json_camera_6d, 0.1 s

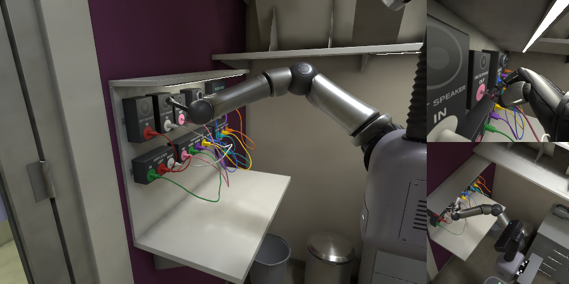R -86 -85 885, -49 38 78, 45 -66 60, 0, tips 13 33 103, 14 44 104, 6 37 55, -9 35 49. Base. Camera 534, -4 -95 -30
{"arm": {"position": [-0.086, -0.085, 0.885], "rotation": [-0.749, -0.647, -0.146, 0.451, -0.658, 0.602], "gripper": 0.000, "thumb": [0.013, 0.033, 0.103], "index": [0.014, 0.044, 0.104], "middle": [0.006, 0.037, 0.055], "ring": [-0.009, 0.035, 0.049]}, "base": [0.000, 0.000, 0.000]}

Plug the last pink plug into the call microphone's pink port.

{"arm": {"position": [-0.087, -0.083, 0.886], "rotation": [-0.752, -0.644, -0.142, 0.451, -0.659, 0.603], "gripper": 0.001, "thumb": [0.013, 0.037, 0.101], "index": [0.014, 0.040, 0.102], "middle": [0.006, 0.037, 0.057], "ring": [-0.009, 0.035, 0.050]}, "base": [0.000, 0.000, 0.000]}
